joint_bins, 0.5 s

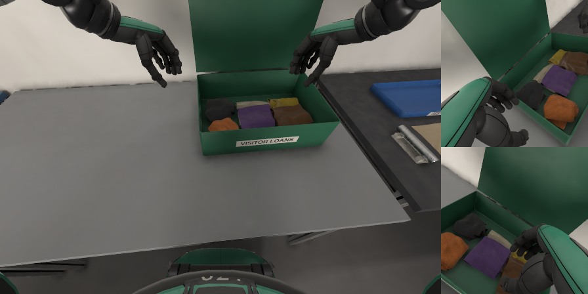R joints 130 66 -115 107 99 -51 30, 537 -202 241, -7 24 -97, 97 26 0, 43, tips 15 18 125, 21 76 126, 4 76 125, -13 77 122, -27 78 109. L joints 120 60 -103 109 101 -51 33, 521 126 249, -12 -31 -94, -93 38 -1, 44, tips 15 -17 124, 21 -76 126, 4 -77 126, -13 -77 122, -28 -79 110. Torso joints 232. Base. Head 0 46. Camera 139 3 473, 59 0 -81, 0 -100 0

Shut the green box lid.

128 129 128 128 128 128 127 116 128 128 128 128 128 128 128 128 128 128 128 128 128 128 128 128 128 128 128 128 128 129 117 128 128 128 128 128 128 128 128 128 128 128 128 128 128 128 128 131 187 120 128 128
